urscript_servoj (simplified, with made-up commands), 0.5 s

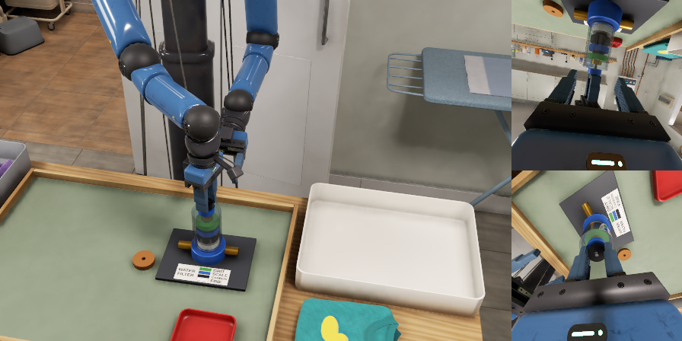R joints -32 45 54 0 -99 148, 589 106 196, 0 0 -100, 90 -44 0, 29. L joints -12 -25 117 1 -21 -1, 478 130 186, 92 -20 -34, 21 98 -1, 70. Torso joints 832. Base. Camera 1611 207 1134, -77 1 -64, 0 100 1
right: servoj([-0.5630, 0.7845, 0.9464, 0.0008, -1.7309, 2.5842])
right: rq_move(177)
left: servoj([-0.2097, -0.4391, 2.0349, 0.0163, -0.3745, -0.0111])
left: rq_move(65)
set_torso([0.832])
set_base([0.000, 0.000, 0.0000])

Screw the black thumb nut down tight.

right: servoj([-0.5630, 0.7850, 0.9443, 0.0008, -1.7293, 2.5310])
right: rq_move(145)
set_base([0.000, 0.000, -0.0002])
